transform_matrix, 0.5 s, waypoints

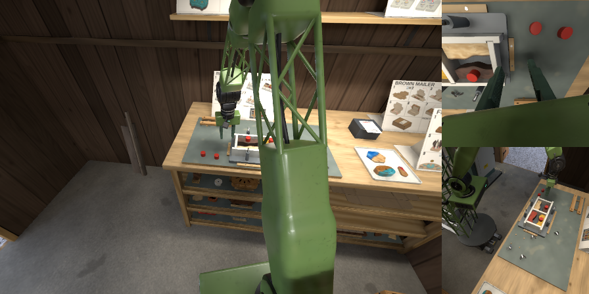R 723 40 956, 0 0 -100, 3 100 0, 46. Base. Camera 23 182 1534, 73 -11 -67, -15 -99 0
matrix: -0.999 0.032 -0.002 0.723 0.032 0.999 -0.004 0.040 0.001 -0.004 -1.000 0.956; gripper: 0.046
base: 0.000 0.000 0.000

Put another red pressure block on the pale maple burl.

matrix: -0.977 -0.215 0.002 0.710 -0.215 0.977 -0.004 0.159 -0.001 -0.004 -1.000 0.929
